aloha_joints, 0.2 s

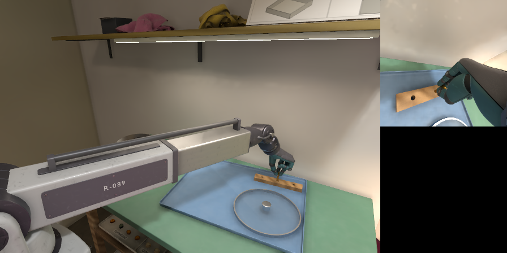R joints 38 86 254 -13 -50 21, 703 -536 61, 0 -1 -100, 59 -81 1, 0, tips 16 38 122, 23 53 121, 6 53 123, -8 29 68, -17 31 61. Torso joints 654. Base. Camera -137 -440 586, 88 29 -38, 31 -95 -3
[0.667, 1.498, 0.254, -0.220, -0.877, 0.363, 0.00, 0.016, 0.038, 0.122, 0.023, 0.053, 0.121, 0.006, 0.053, 0.123, -0.008, 0.029, 0.068, -0.017, 0.031, 0.061, 0.654, 0.000, 0.000, 0.000]

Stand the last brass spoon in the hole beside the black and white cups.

[0.663, 1.521, 0.251, -0.218, -0.900, 0.361, 0.00, 0.015, 0.044, 0.120, 0.023, 0.052, 0.121, 0.006, 0.047, 0.121, -0.009, 0.029, 0.066, -0.016, 0.031, 0.061, 0.654, 0.000, 0.000, 0.000]
